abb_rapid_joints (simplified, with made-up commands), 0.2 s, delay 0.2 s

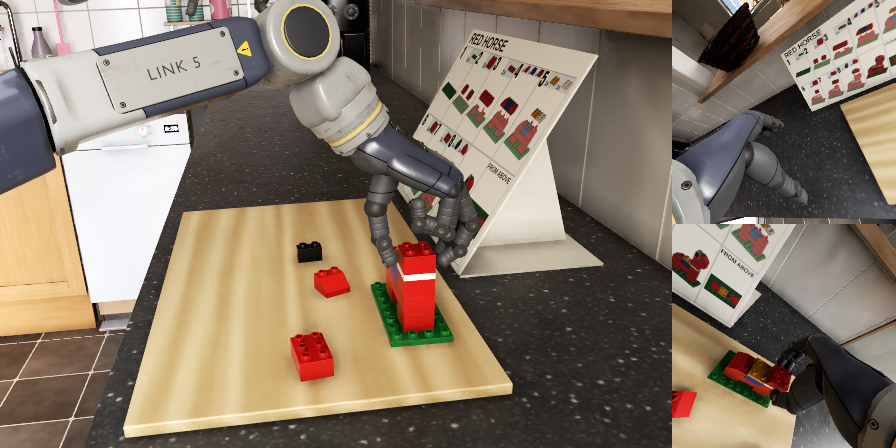R joints 68 66 -78 83 47 -65 31, 570 -414 1000, 1 1 -100, 96 -29 1, 37, tips 15 20 124, 24 72 125, 6 72 125, -10 41 61, -22 40 55. L joints 37 92 -60 96 64 -98 51, 536 147 1218, 0 0 -100, -100 0 0, 96, tips 15 12 123, 21 -106 124, 4 -106 125, -13 -107 122, -28 -104 102. Torso joints 660. Base. Camera 285 -906 1253, 35 86 -36, 92 -39 -3
T_ROB_R: MoveAbsJ [67.6,66.3,-77.7,83.2,46.6,-65.3,31.1], v10, fine, tool0;
T_ROB_R: g_MoveTo 37.2;
T_ROB_R: Set_thumb [15.1,20.2,124.2];
T_ROB_R: Set_index [23.7,72.4,125.3];
T_ROB_R: Set_middle [6.3,72.4,124.9];
T_ROB_R: Set_ring [-9.8,40.7,61.3];
T_ROB_R: Set_little [-21.9,39.9,54.8];
T_ROB_L: MoveAbsJ [36.6,92.4,-60.5,95.9,63.8,-97.9,50.9], v10, fine, tool0;
T_ROB_L: g_MoveTo 96.0;
T_ROB_L: Set_thumb [15.1,12.0,123.1];
T_ROB_L: Set_index [21.1,-105.7,124.2];
T_ROB_L: Set_middle [4.0,-106.2,125.3];
T_ROB_L: Set_ring [-12.5,-106.9,121.5];
T_ROB_L: Set_little [-28.1,-104.4,102.2];
Set_torso [659.8];
Set_base [0.0,0.0,0.0];

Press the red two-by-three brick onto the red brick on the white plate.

T_ROB_R: MoveAbsJ [72.3,68.6,-77.0,89.3,50.5,-68.3,29.2], v150, fine, tool0;
T_ROB_R: g_MoveTo 41.6;
T_ROB_R: Set_thumb [15.1,18.4,124.2];
T_ROB_R: Set_index [23.7,75.4,125.3];
T_ROB_R: Set_middle [6.0,75.3,124.9];
T_ROB_R: Set_ring [-9.9,41.0,64.2];
T_ROB_R: Set_little [-21.0,39.9,57.6];
T_ROB_L: MoveAbsJ [36.6,92.6,-60.3,95.9,63.9,-98.1,50.9], v10, fine, tool0;
Set_torso [658.2];
Set_base [-0.1,-0.1,0.0];
